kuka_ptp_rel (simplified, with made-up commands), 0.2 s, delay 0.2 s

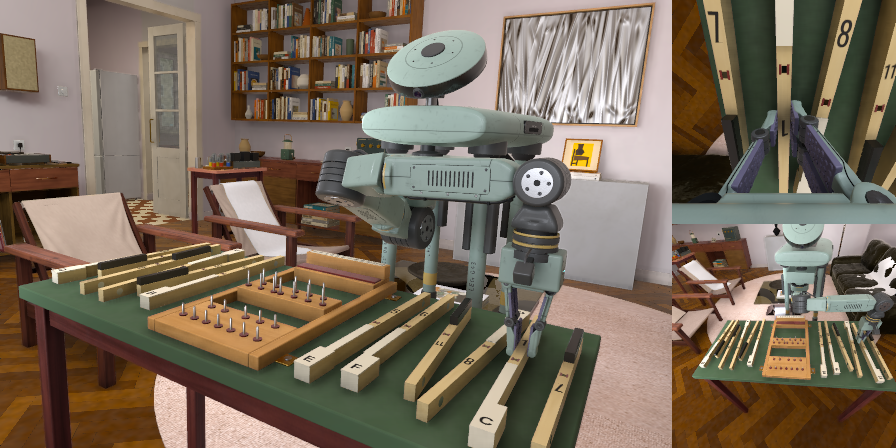R joints -5 112 -87 92 -68 92 87, 535 426 929, 0 0 -100, 19 -98 0, 14. Torso joints 591. Base. Camera 1246 670 1229, -73 -66 -18, -67 74 4

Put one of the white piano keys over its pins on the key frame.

PTP_REL {A1 2.00, A2 -0.15, A3 5.51, A4 -0.38, A5 0.06, A6 5.18, A7 -0.08}
GRIP(0.3)
SET_torso({t1 -0.9})
